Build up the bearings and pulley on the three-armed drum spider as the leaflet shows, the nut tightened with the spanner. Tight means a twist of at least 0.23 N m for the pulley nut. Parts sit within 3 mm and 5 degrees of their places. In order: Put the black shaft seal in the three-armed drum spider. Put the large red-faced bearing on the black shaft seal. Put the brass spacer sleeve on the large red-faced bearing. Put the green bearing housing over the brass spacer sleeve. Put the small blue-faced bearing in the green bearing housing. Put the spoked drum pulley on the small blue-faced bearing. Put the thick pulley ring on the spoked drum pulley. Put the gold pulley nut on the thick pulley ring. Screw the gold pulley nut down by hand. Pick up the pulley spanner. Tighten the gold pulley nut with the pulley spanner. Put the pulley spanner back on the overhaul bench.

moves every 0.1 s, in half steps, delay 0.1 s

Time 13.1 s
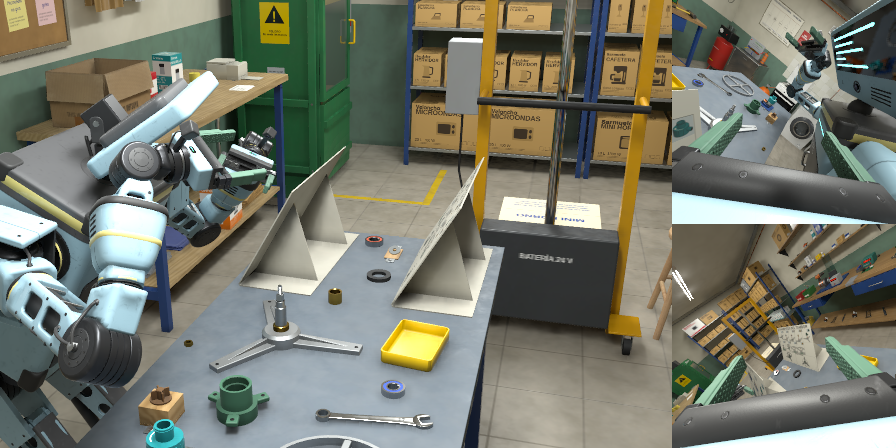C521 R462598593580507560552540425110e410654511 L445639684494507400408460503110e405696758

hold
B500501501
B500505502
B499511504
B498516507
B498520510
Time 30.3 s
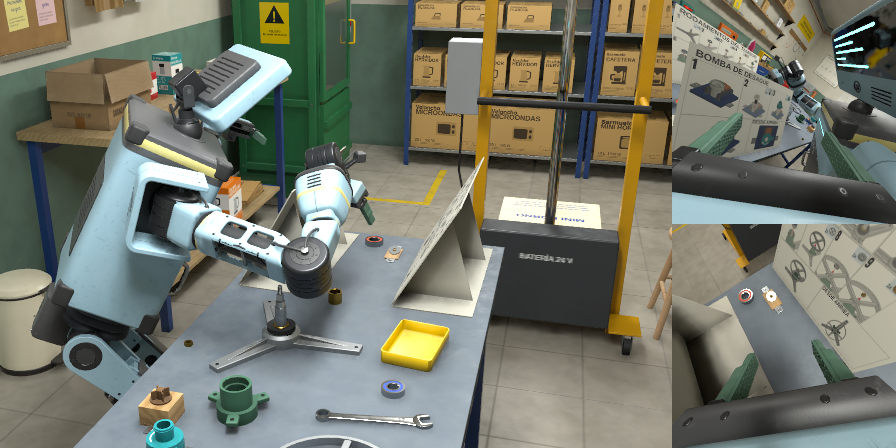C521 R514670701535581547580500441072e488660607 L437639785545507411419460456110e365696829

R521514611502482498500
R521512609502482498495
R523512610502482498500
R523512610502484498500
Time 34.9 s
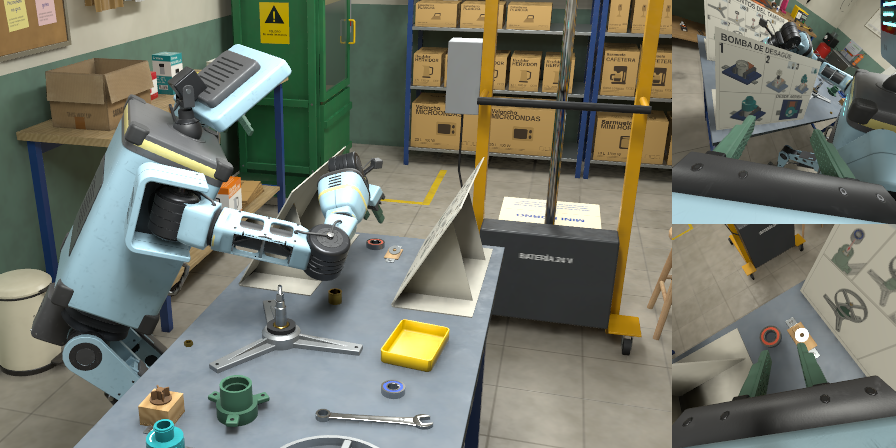C521 R526685739535580548581500441037e495667640 L431638791548545425427473437077e363678840

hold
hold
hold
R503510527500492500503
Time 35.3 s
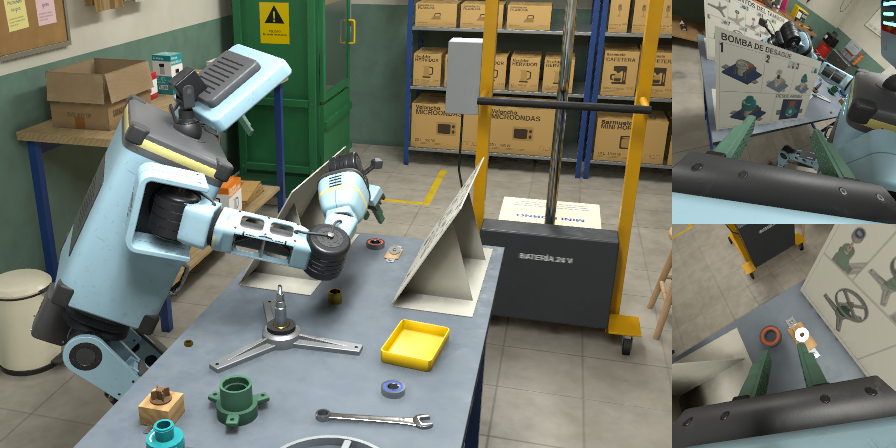C521 R526685739535580548581500441037e495667640 L431638791548546425427473437077e363678840

R506522556502486500526
R508540572502482498500
R507550574502480498511
R504548558500484498500
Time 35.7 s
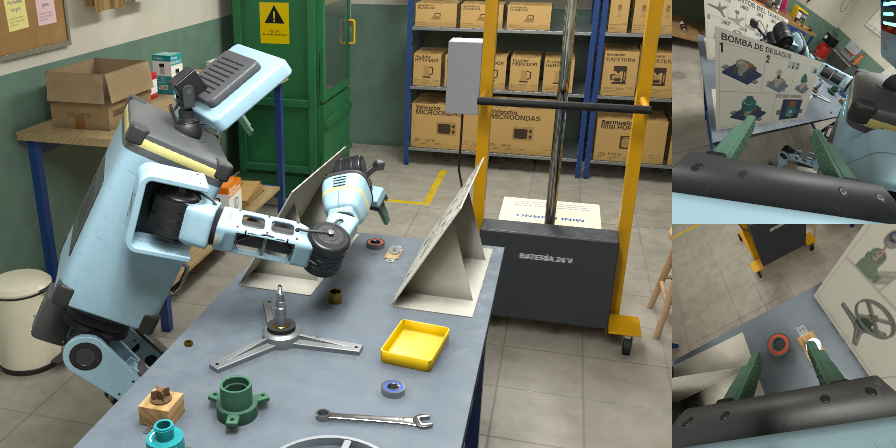C521 R528690748531580552586500448063e494668648 L431638791548546425427473437077e363678840

R502538535500490498500
R501528516502494500500
R501520506502496500500
R500510502
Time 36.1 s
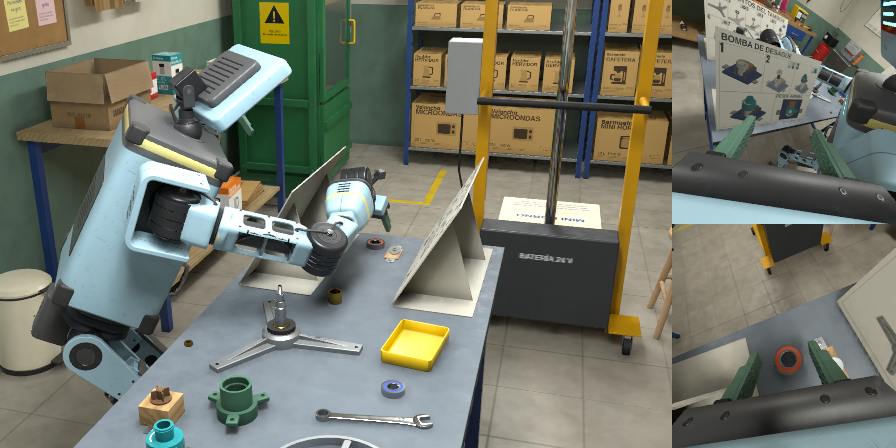C521 R528699757527579555590500456066e493671655 L431638791548546425427473437077e363678840

hold
hold
R500514498
R500526498
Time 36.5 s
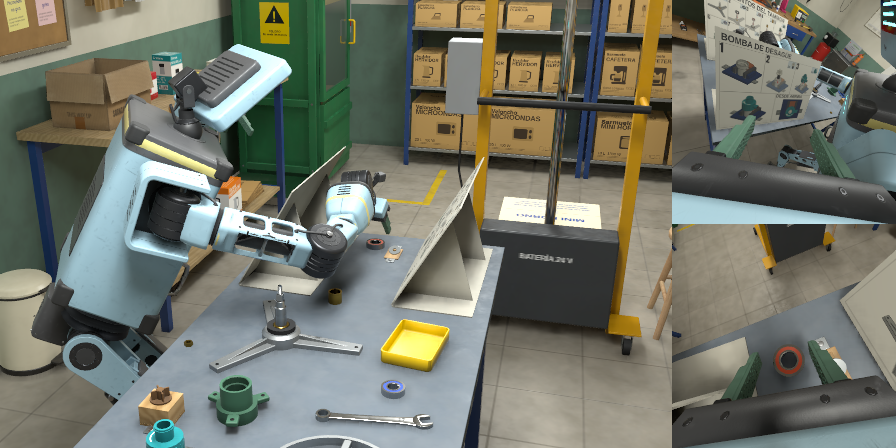C521 R528700757526579555590500457066e492672655 L431638791548545425427473437077e363678840

R500530498
R502524500
R502522500
R500522500
